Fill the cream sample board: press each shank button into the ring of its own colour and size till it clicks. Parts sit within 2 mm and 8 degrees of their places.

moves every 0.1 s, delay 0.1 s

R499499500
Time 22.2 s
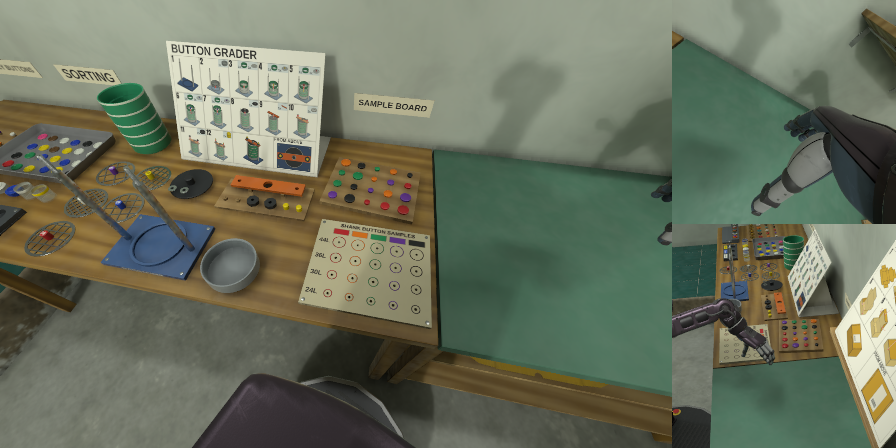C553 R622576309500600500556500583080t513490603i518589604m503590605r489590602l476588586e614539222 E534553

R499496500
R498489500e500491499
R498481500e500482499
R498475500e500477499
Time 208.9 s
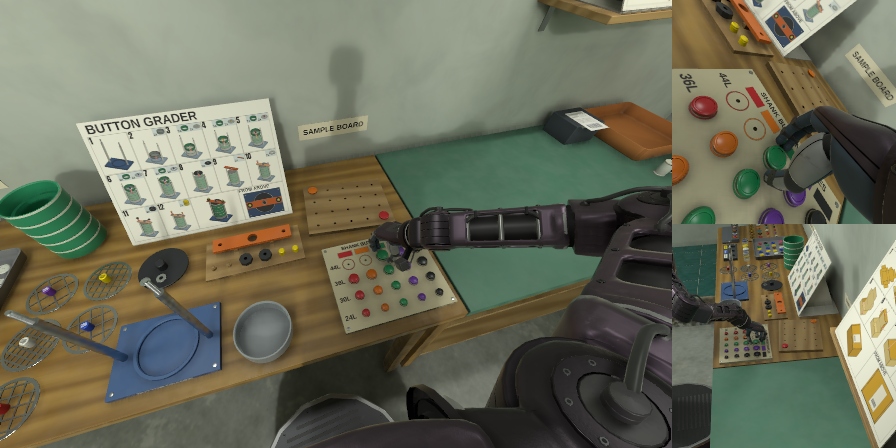C551 R532640338500600500438500579035t513515604i520563605m505563606r492534551l482534545e598563294 E480551

R499496500l500500503
R499491499500499500500r500500502l500500501
R496489504r500500502l500500501
R491493512
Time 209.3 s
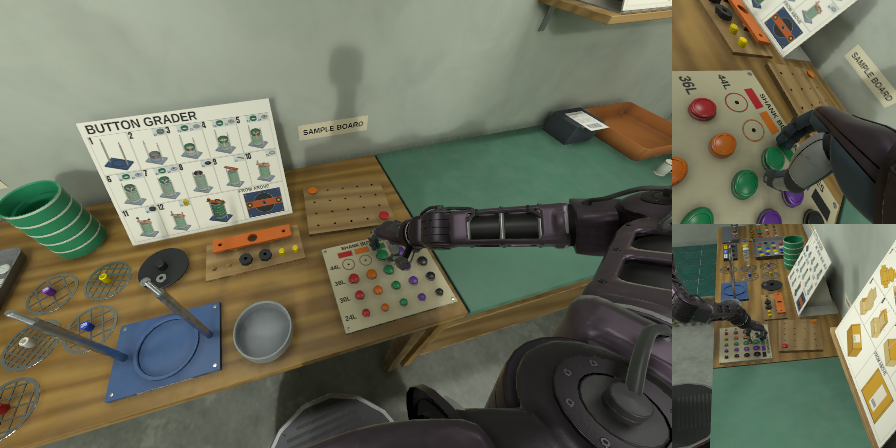C551 R532639338500600500438500579035t513516604i520563605m505564606r492534554l482534548e599562294 E480551

R488497516l500500501
R490502512
R495507506l501499501
R499514503
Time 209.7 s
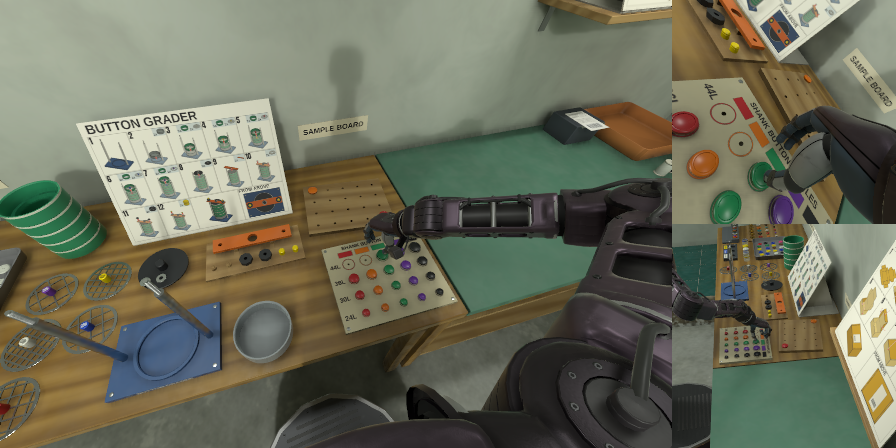C551 R528638342500600500438500578035t513516604i520563605m505564606r492534555l482533549e596562297 E480551

R501515501
R502515500
R502508500
R501495500t501502501
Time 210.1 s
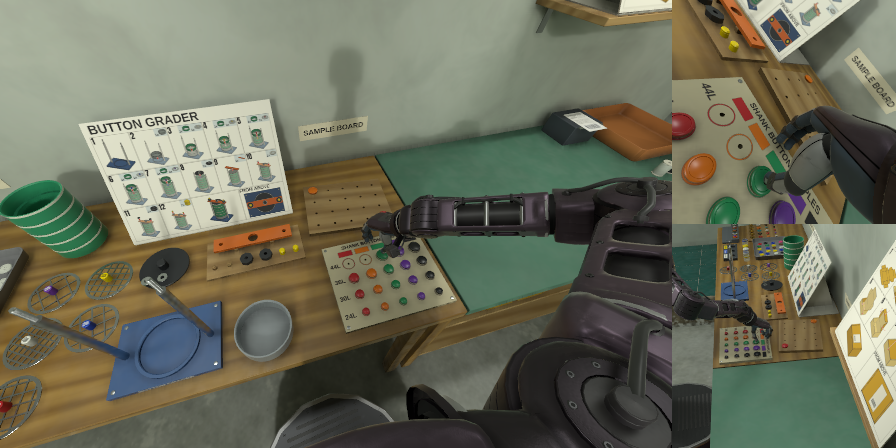C551 R528639344500600500437501578036t512514604i520563605m505564606r492534555l482533550e595563300 E480551

R500489499
R499489499
hold
hold
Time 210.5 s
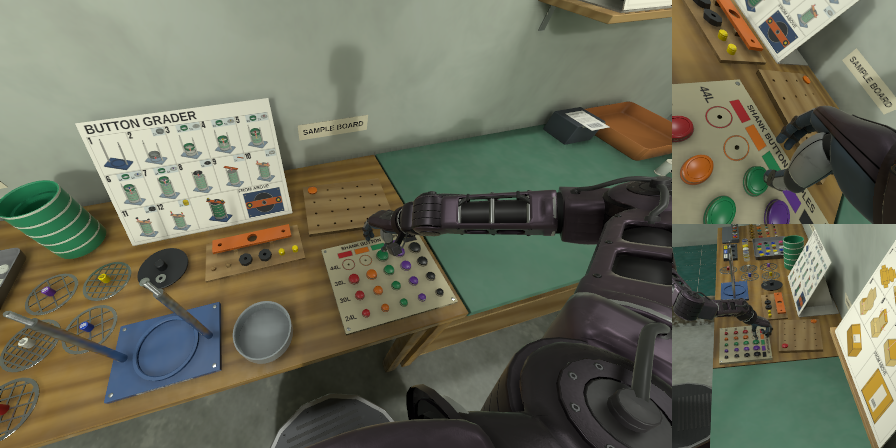C551 R528636343500600500438500578034t513516605i520563605m505564606r492534555l482532550e596562297 E480551

Rt500499500
R498499501500501500500
R493497508500503500500
R485495517500505500500
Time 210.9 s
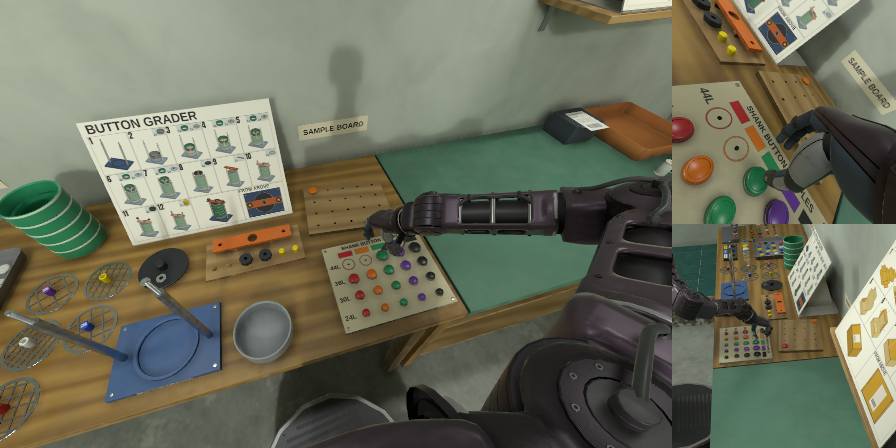C551 R528636343500600500438500578035t513516605i520563605m505564606r492534555l482532550e596562297 E480551

R473494529500508500500e474502525
R465494539501511500500e463504532
R461496545501513500500e456504534
R461498545500514500500
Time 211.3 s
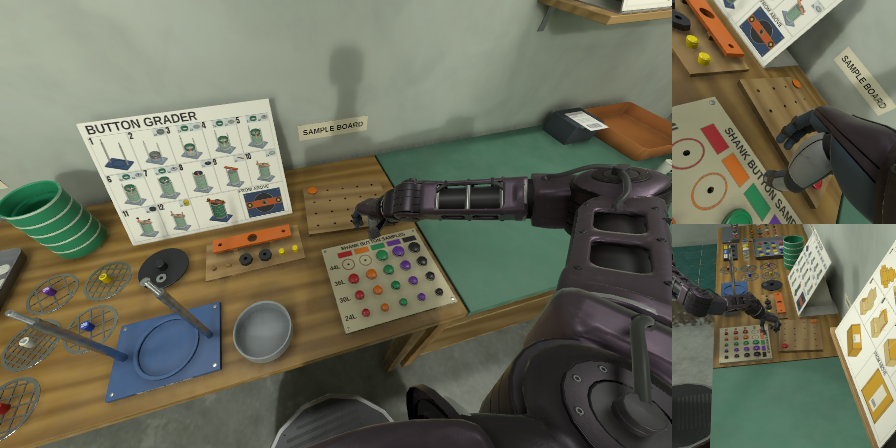C551 R519634353500600500446500584035t513515605i520563605m505564606r492534555l482532550e587563306 E480551

R461499545500514500500
R461499545501514500500
R461499545501513500500
R460500545501513500500
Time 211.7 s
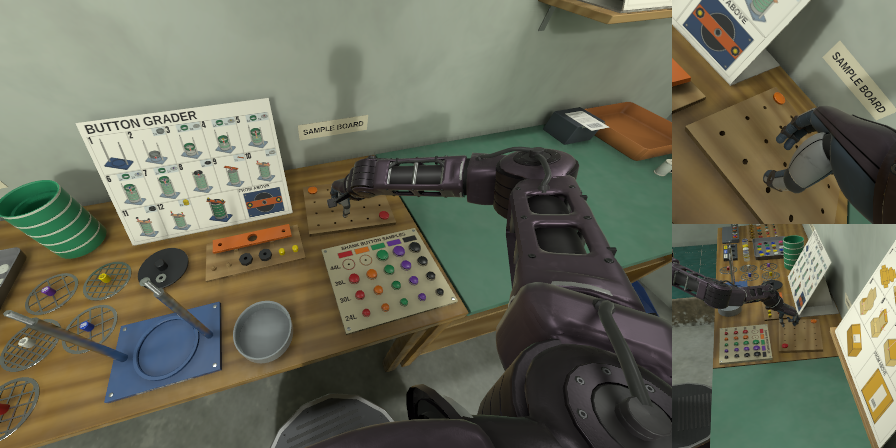C551 R505633371500600499462501593035t513515605i520563605m505564606r492534555l482532550e568565317 E480551

R460502545501514499500
R462504543501513500500
R472506531501510500500
R484508518501506500500
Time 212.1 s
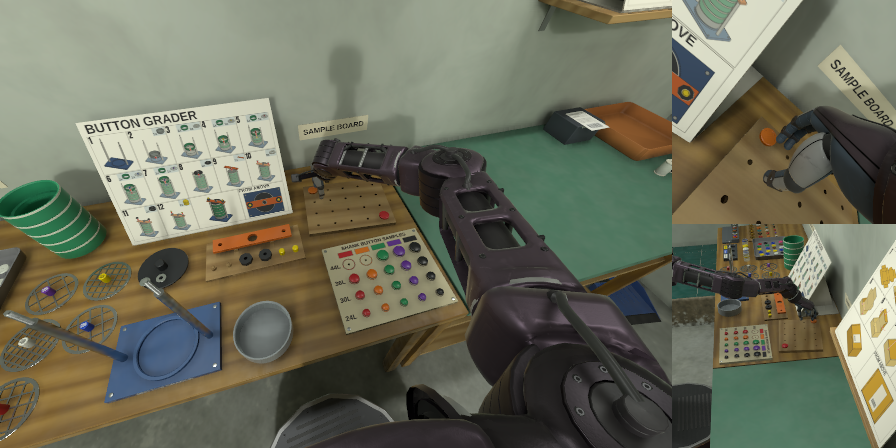C551 R490634389500600499479501598035t513515605i520563605m505564606r492534555l482532550e542569322 E480551

R494506507
hold
hold
hold
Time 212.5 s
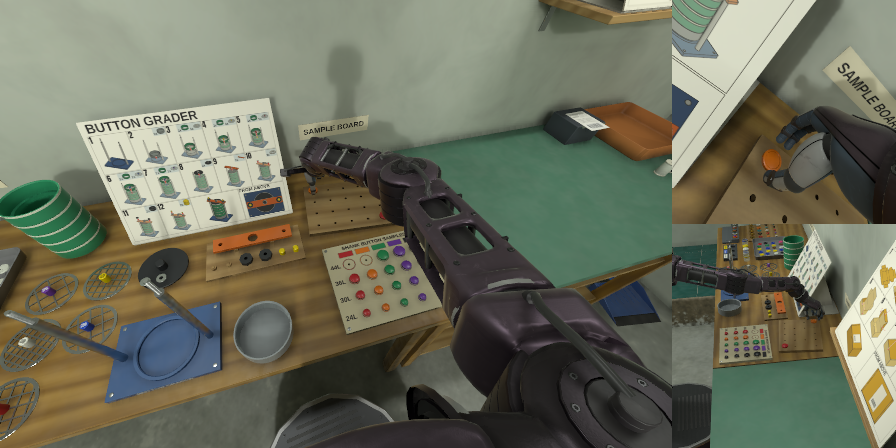C551 R485636394500600500485500599035t513515605i520563605m505564606r492534555l482532550e530572321 E480551

hold
R500507499t500505500i500495500m500494500
R500513499
R500511499t500505500i500495500
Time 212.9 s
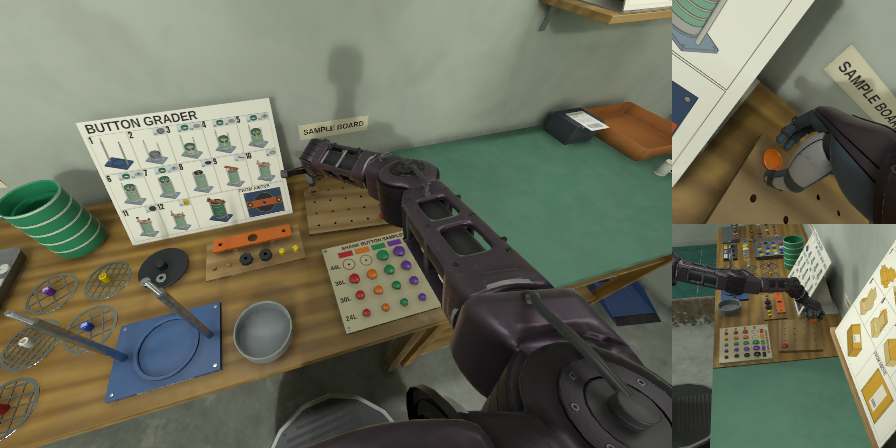C551 R486639394500600500485500599029t513518605i520560605m505560606r492534555l482532550e529574320 E480551

Rt500505500i500495500m500494500
Ri500495500m500495500
Rt500502500i500495500m500497500
Rt500503499i500499499m500498499
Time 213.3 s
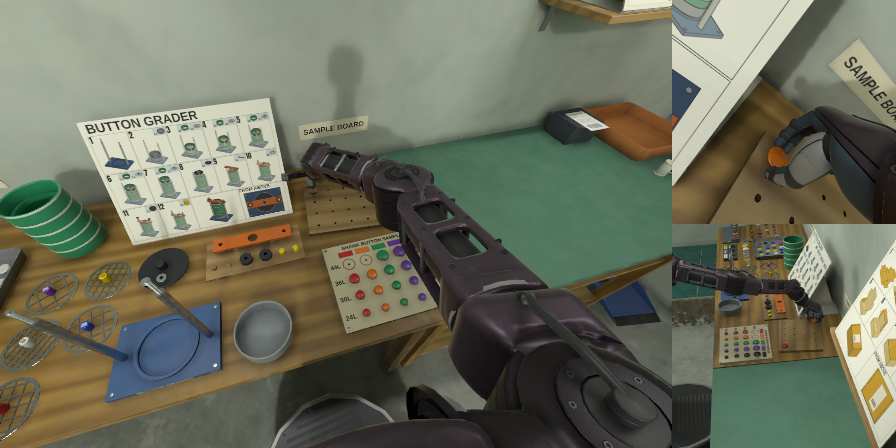C551 R485640394500600500485500599024t513520605i520556606m505556606r492534555l482532550e528574320 E480551

Rt500508498i499498499m500497498r500500499l500500499
Rt500510498i499498499m500496498r500500497l500500498
R500498498t500509498
R500492499i500497499l501500498
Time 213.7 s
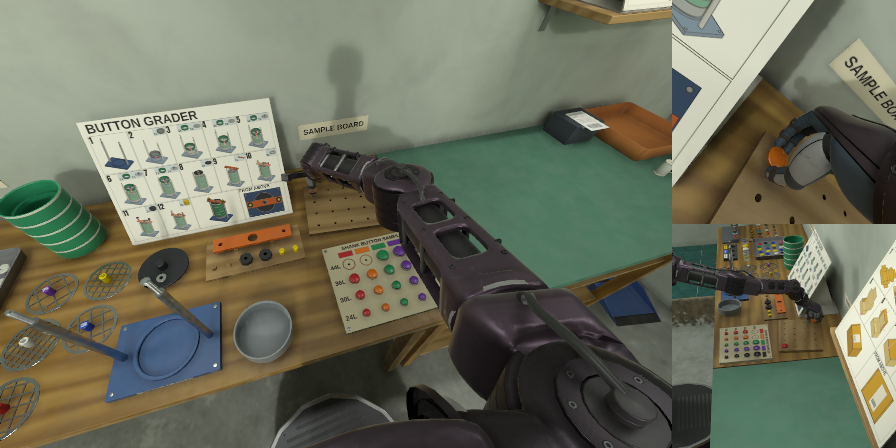C551 R485640394500600500485500599023t513521605i520556605m505556605r492534554l482533548e528574320 E480551

R502487497r500500498l501501498e512488504
R505483491501498500500
R512485479500494500500
R520488466500489500500r500500498l500500498
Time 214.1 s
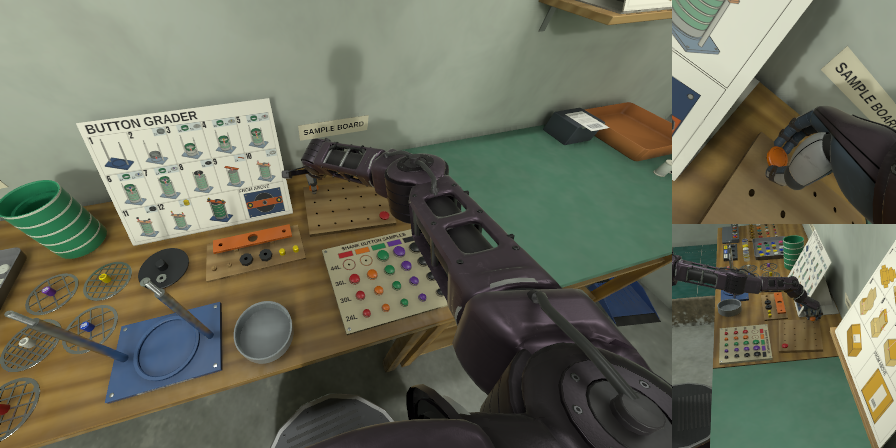C551 R488635391500600500481500598022t513521604i520556605m505556605r492534552l483533546e538570322 E480551

R526492456500486500500
R528496452500485500500e561489492
R527498451499485500500r500501498l500501499
R526499452499485500500
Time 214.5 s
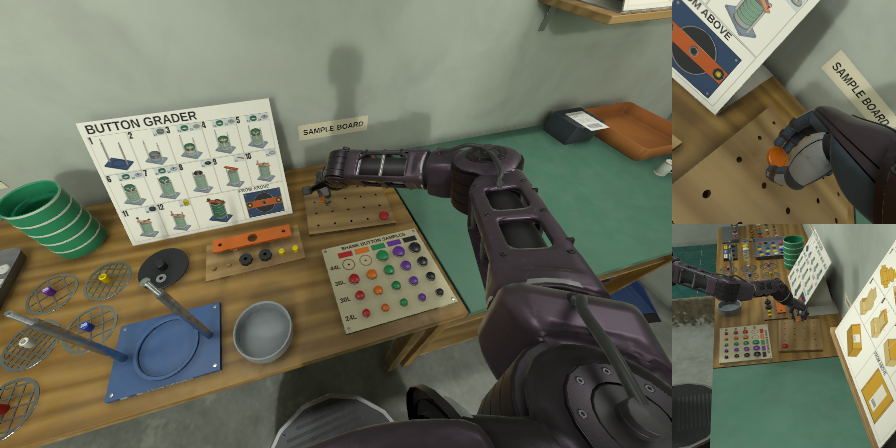C551 R498633374500600501463499593022t513521604i520556605m505556605r492534550l482533545e561565319 E480551

R527500452499485500500
R528500452499485500500
R528500452499485500500
R528500453499485500500e539492476
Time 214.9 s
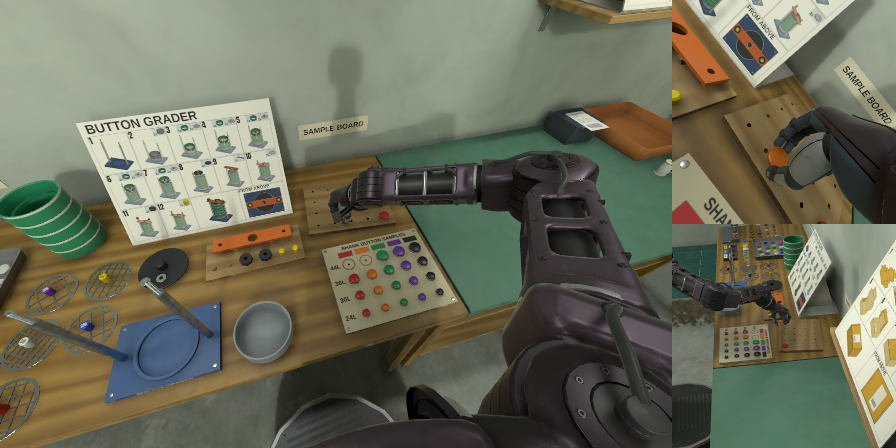C551 R508633356500600501446499584022t513521604i520556605m505556605r492535549l482534544e579564311 E480551

R528503452500485500500
R527507453500485500500
R523510459499487499500
R515511472499491499500
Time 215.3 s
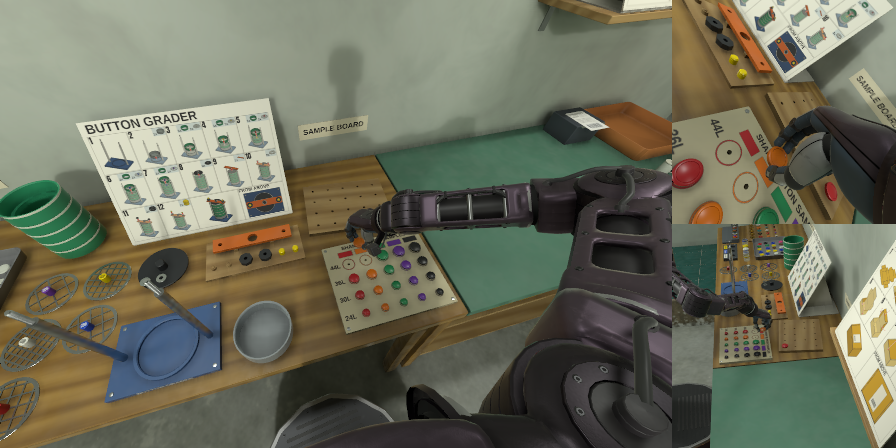C551 R518634340500600501432499573022t513521604i520556605m505556605r492535549l482534544e590562303 E480551

R507508485
R503505494
hold
hold
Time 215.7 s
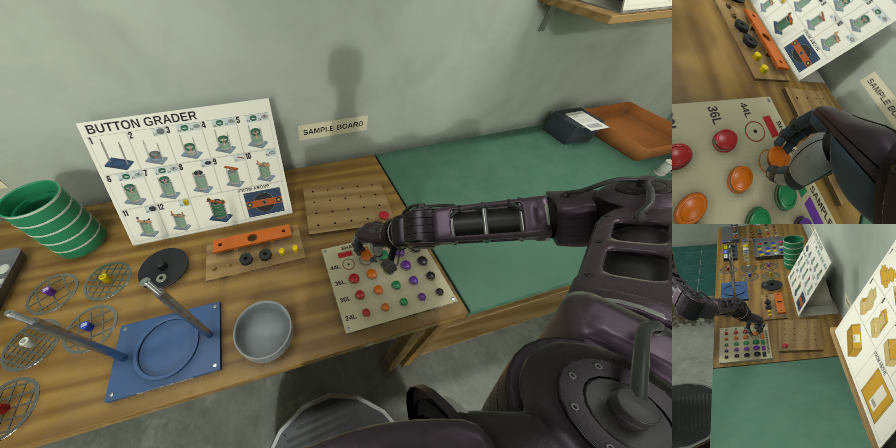C551 R521637334500600500428500569022t513521604i520556605m505556605r492535549l482534544e594563299 E480551

hold
R498501499
R498503499
R498504499
R499505499
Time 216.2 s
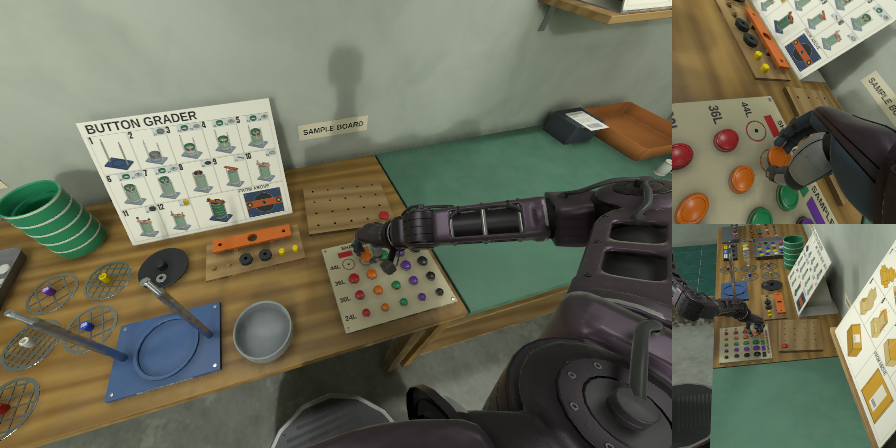C551 R521638334500600500428500570022t513521604i520556605m505556605r492535549l482534544e594563299 E480551

R499505499
R500505499t501508498r499501499
R499503500
hold
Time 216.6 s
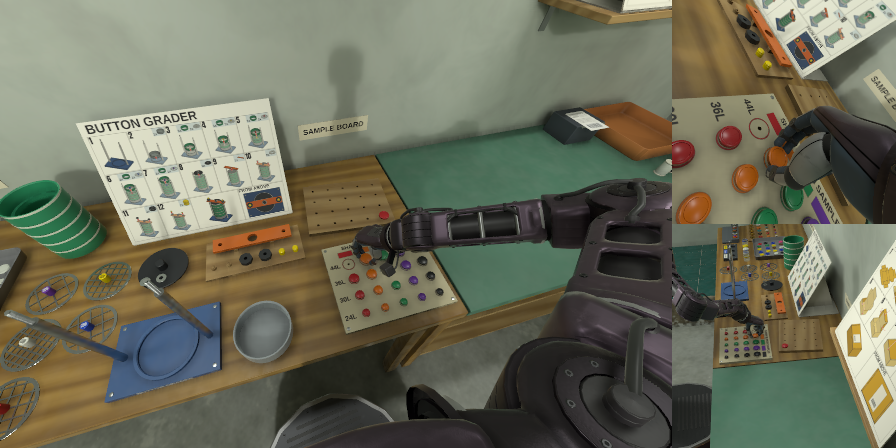C551 R521640334500600500428500570022t513521604i520556605m505556605r491535548l482534544e594564299 E480551

R499500499
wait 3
Rt501506499i499497500m500497499
Rt500502500i500499500m500499500
Rt500499500i500501500m500501500
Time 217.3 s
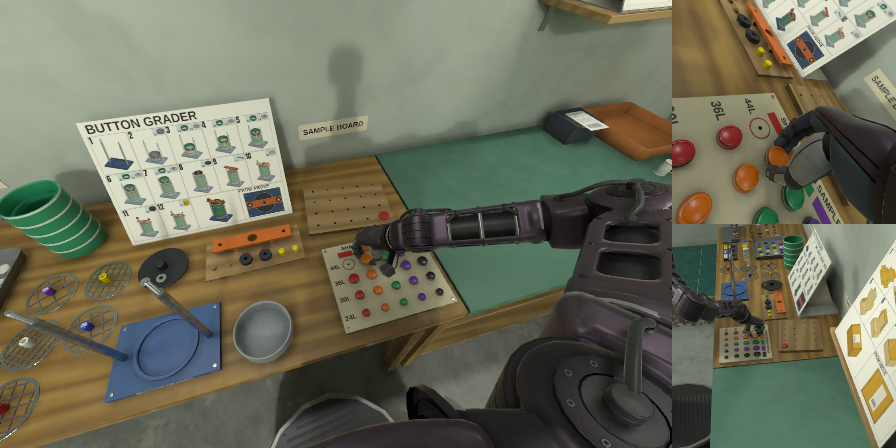C551 R521640334500600500428500570022t513521604i520556605m506557605r491535548l482534544e594564299 E480551

Rt500497500i500503500m500503500
Rt500495500i500505500m500505500
hold
Ri500503500m500504500r500500501l500500501
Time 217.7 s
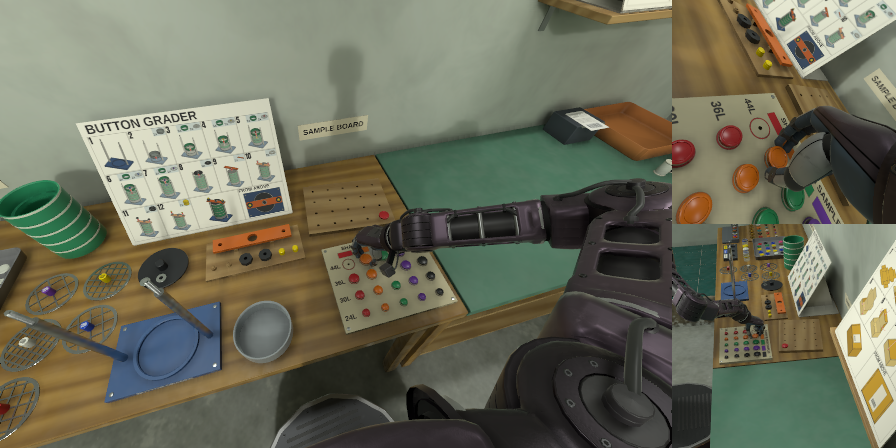C551 R521640334500600500428500570030t513517604i520560605m506560605r491535548l482534544e594564299 E480551

Rt500499500i500502500l500500503
R499498500r500499505l500499503
R499494500r500500504
R498490501r500499503l501498503
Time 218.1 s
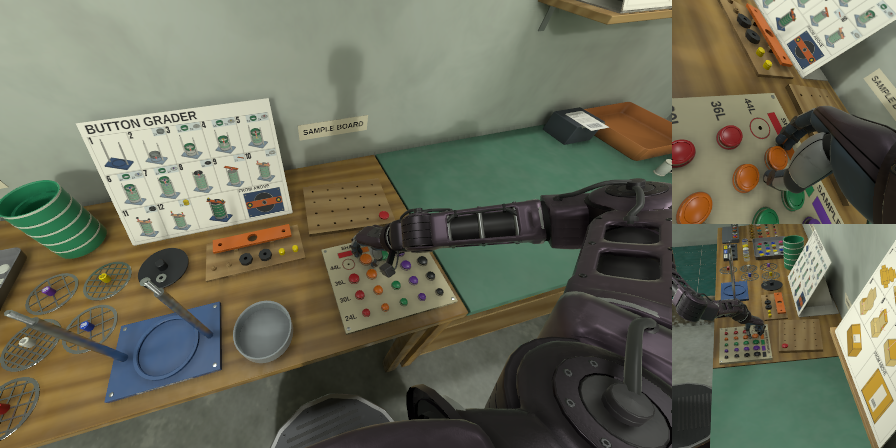C551 R521640334500600500428500570034t513516604i520562605m506563605r491535550l482534546e594564299 E480551

R493491508r500500502
R487495515
R487500514r500500502l500500501
R492504509
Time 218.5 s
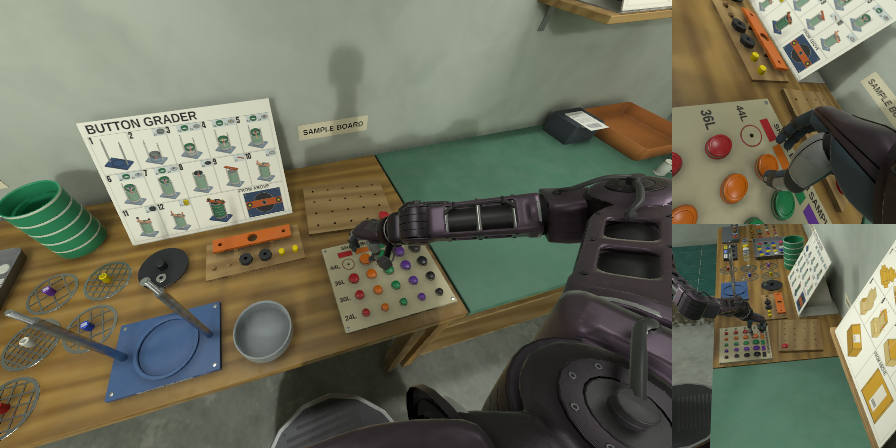C551 R518637337500600500428500570034t513515604i520562605m506563605r491534554l482532549e592563301 E480551

R497510504
R500515502r500500501
R501515500t499502500l500500501e497504502
R502512500500500500500t500503500
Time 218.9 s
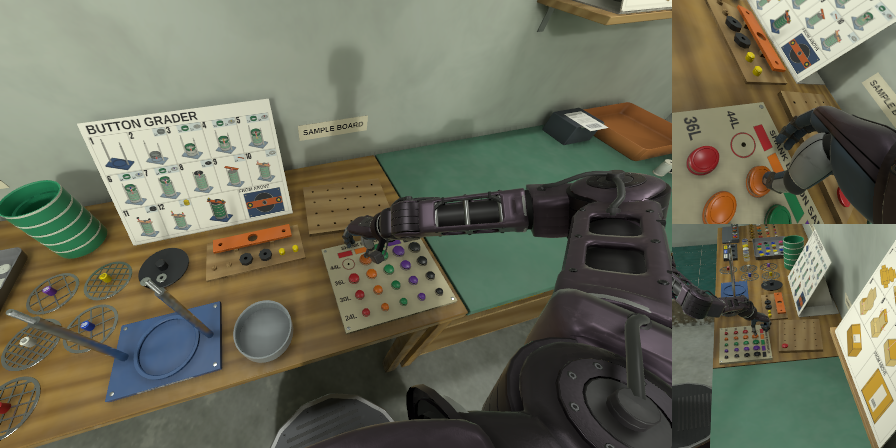C551 R516638341500600500428500569037t513513604i520562605m506563605r491534555l482532549e589564304 E480551

R501502500
R501491499
R500489499t500502501
R499491498t500501501
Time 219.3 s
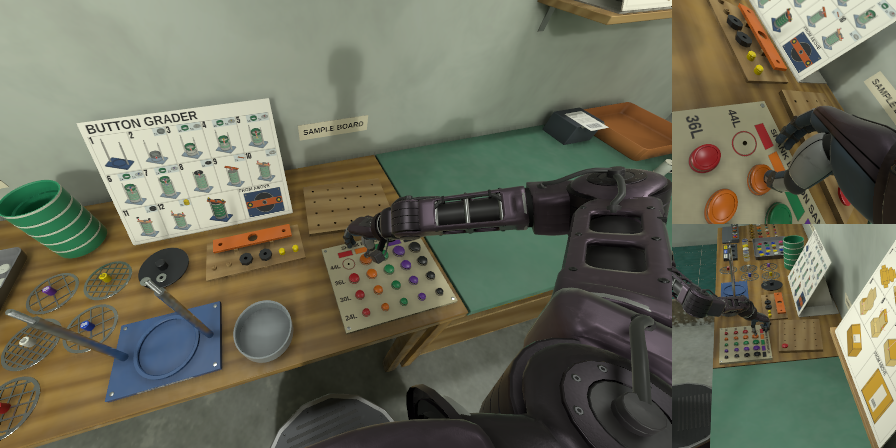C551 R517637339501600499428501569034t512516604i520562605m506563605r491534555l482532550e590562303 E480551

Rt500499500
Rt500499500
hold
R503498505500503500500
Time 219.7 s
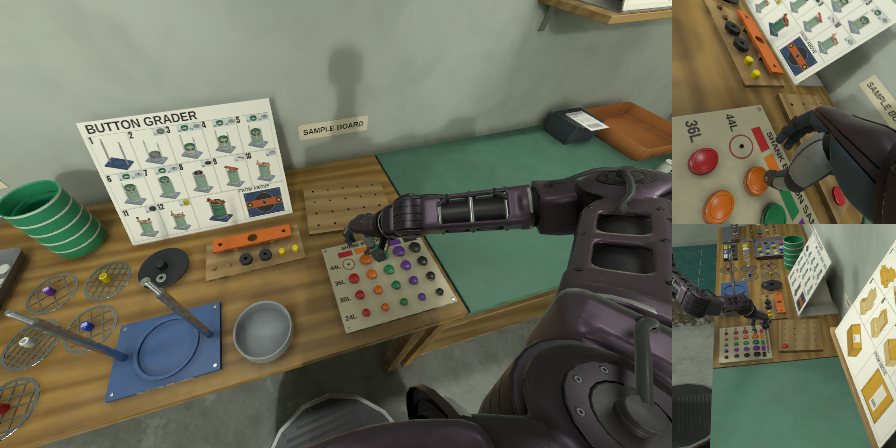C551 R517636339500600500428500569034t512516605i520562605m506563605r491534555l482532550e591562303 E480551

R508496513500508500500
R514494523500514500500
R520494531500518500500
R524495537500520500500
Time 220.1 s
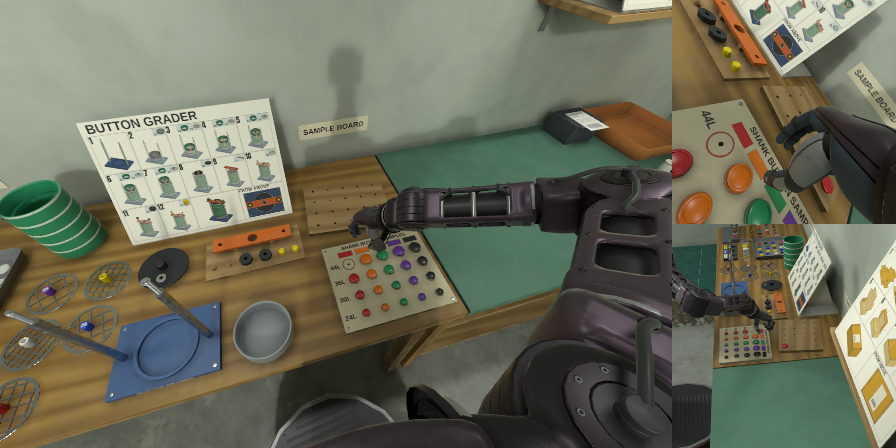C551 R522634347500600500440500580034t512516605i520562605m506563605r491534555l482532550e591562302 E480551

R525497539501521500500
R525500539501521500500
R525503539501521499500e491500508
R521505533500518499500
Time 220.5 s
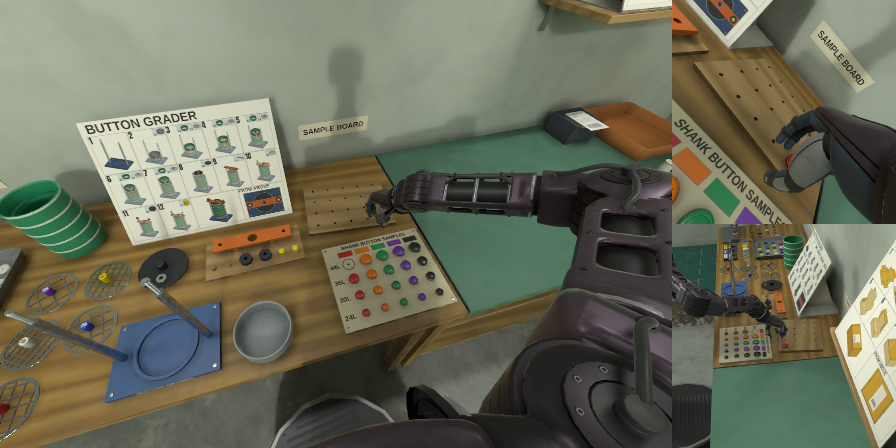C551 R531634361500600500462500592034t512516605i520562605m506563605r491534555l482532550e590562303 E480551

R514507524500513500500
R507507513500508500500
hold
hold
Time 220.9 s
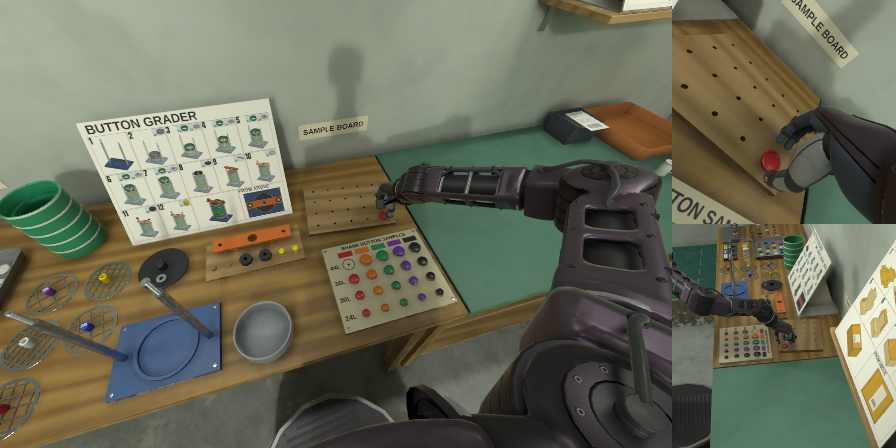C551 R536637369500600499477501597034t512516605i520562605m506563605r491534555l482532550e587563306 E480551

hold
hold
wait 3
R500499498
hold
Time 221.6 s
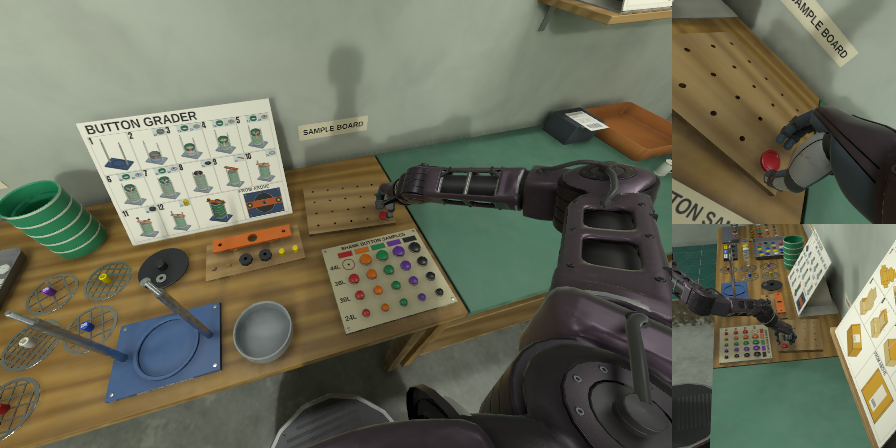C551 R536637369500600500477500597034t512516605i520562605m506563605r491534555l482532550e587563306 E480551

hold
hold
R499507499t500505500i500495500m500495500
R500514499
R499512499t500505500i500495500m500495500
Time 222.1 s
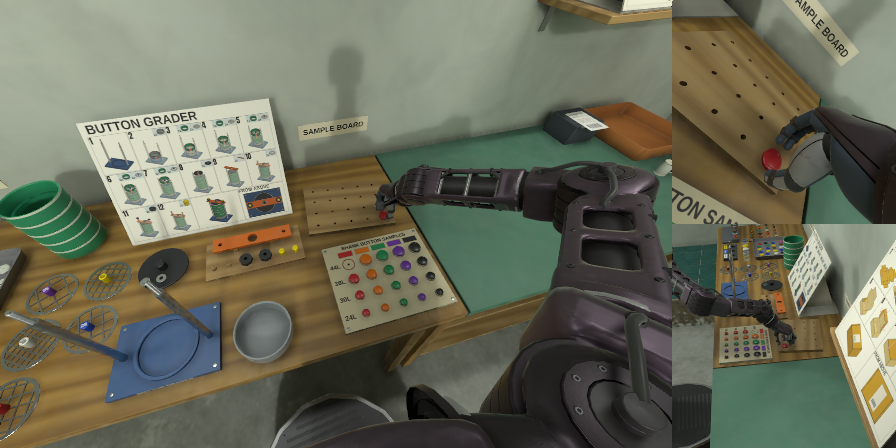C551 R536639369500600500477500597028t512519605i520559605m506560605r491534555l482532550e586564306 E480551

R499505499t500505500i500495500m500495500
Rt500505500i500495500m500495500
Rt501501500i500495500m500495500
Rt501504499i499498499m500499499
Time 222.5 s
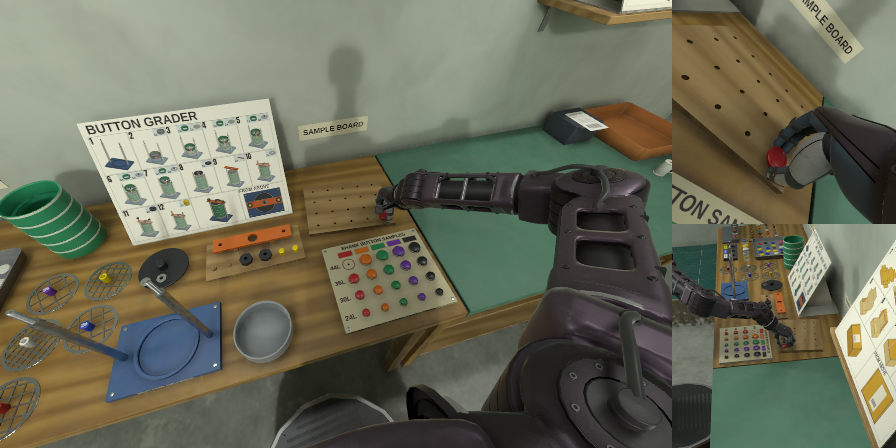C551 R536640369500600500477500597023t512520605i521556606m506556606r491534555l482532550e586565306 E480551

Rt502509498i499497499m500497499r500500498l501501498
hold
R500498499t502510498r500500497
R500493499t501509498i499496499m499496499l501500498
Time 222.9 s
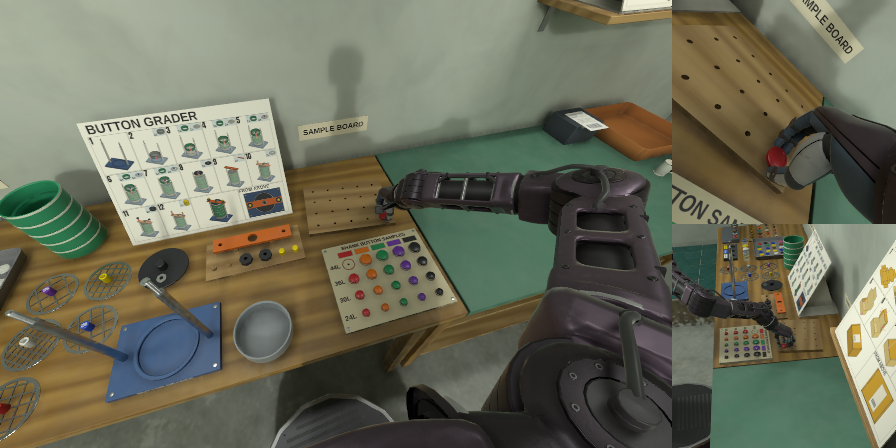C551 R536640369500600500477500597022t512521605i520556605m506556605r491534554l482533549e586565306 E480551

R498487496501498500500r500500498
R494483491501493500500r500500498l500500498
R486485481500488500500
R479488470500484500500t500508498r500500498l500500498
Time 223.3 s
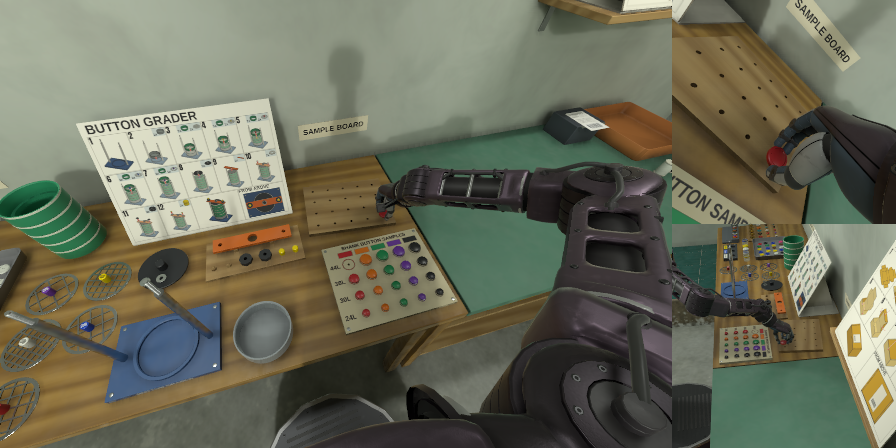C551 R535635367500600500472500596022t513521604i520556606m505556606r492534552l482533547e588563305 E480551

R473493460500481500500
R472496457500479500500
R471499457499479500500r500501498l500501499
R471500458499479500500e501497500
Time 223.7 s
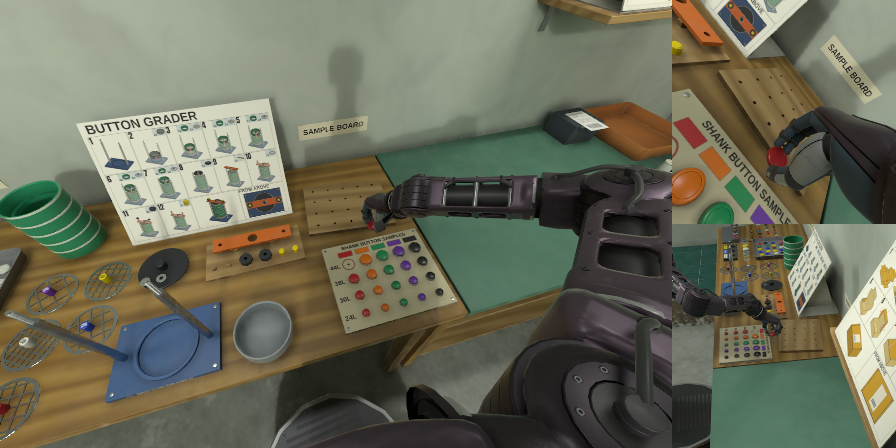C551 R525633352500600501448500586022t512521604i520556605m505556606r492534550l482533545e591562302 E480551

R470502458500479500500
R470506458500480500500
R475510463500482500500
R483511474499486500500
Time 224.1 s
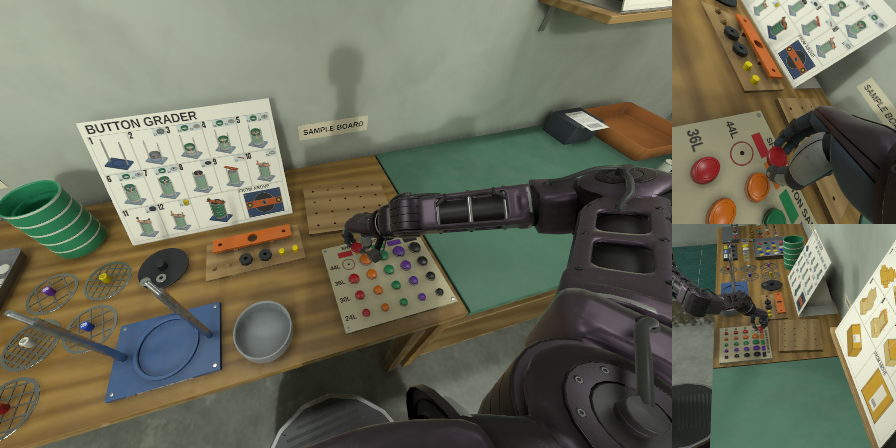C551 R513635335500600501425500566022t512521604i520556605m505556606r492535549l482534544e589563304 E480551

R491509486499491500500t499508498r500501499l500501499
hold
hold
R499500499
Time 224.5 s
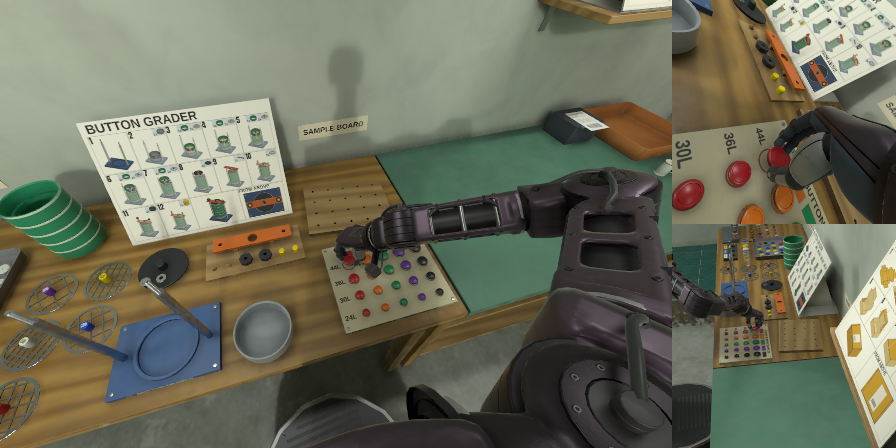C551 R511637331500600500420500560022t511521604i520556605m505556606r492536548l482535543e588564304 E480551

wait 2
R499501499
R498502499
R498504499
R499505499
